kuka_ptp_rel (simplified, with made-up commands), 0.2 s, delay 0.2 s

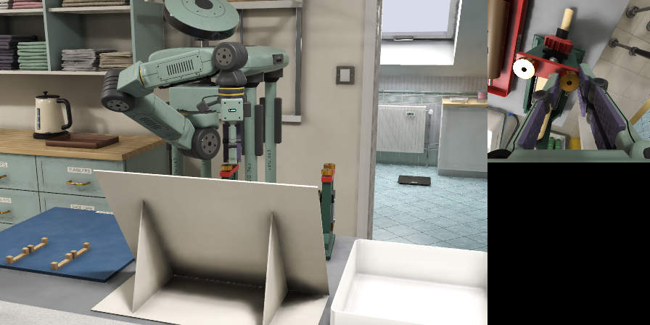R joints 24 119 -69 101 -56 102 153, 573 253 1074, 0 1 -100, -92 -39 0, 25. Torso joints 618. Base. Camera 1814 730 1358, -92 -33 -22, -34 94 -1

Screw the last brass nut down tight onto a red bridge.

PTP_REL {A1 -0.13, A2 -0.42, A3 0.27, A4 0.01, A5 -0.30, A6 0.31, A7 -1.93}
GRIP(39.6)
